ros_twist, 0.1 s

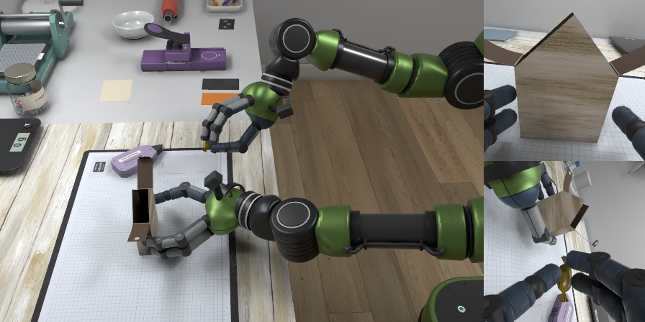R 779 -119 101, 76 60 -25, 37 -7 93, 6, tips 0 -11 144, 12 10 145, -12 13 147. L 877 11 41, 98 1 -20, 2 -100 0, 84, tips 0 51 145, 12 -49 146, -12 -49 146. Camera 761 560 644, -3 -75 -66, -100 4 0

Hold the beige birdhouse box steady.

right_twist: {linear: {x: 0.040, y: 0.076, z: 0.064}, angular: {x: -0.71, y: -0.82, z: 0.69}}
right_gripper: {position: 0.002}
right_thumb: {thumb_x: 0.000, thumb_y: 0.000, thumb_z: 0.000}
right_index: {index_x: 0.000, index_y: 0.000, index_z: 0.000}
right_middle: {middle_x: 0.000, middle_y: 0.000, middle_z: 0.000}
left_twist: {linear: {x: 0.000, y: 0.000, z: 0.000}, angular: {x: 0.00, y: 0.00, z: 0.00}}
left_gripper: {position: 0.073}
left_thumb: {thumb_x: 0.000, thumb_y: -0.014, thumb_z: 0.000}
left_index: {index_x: 0.000, index_y: 0.017, index_z: 0.000}
left_middle: {middle_x: 0.000, middle_y: 0.017, middle_z: 0.000}
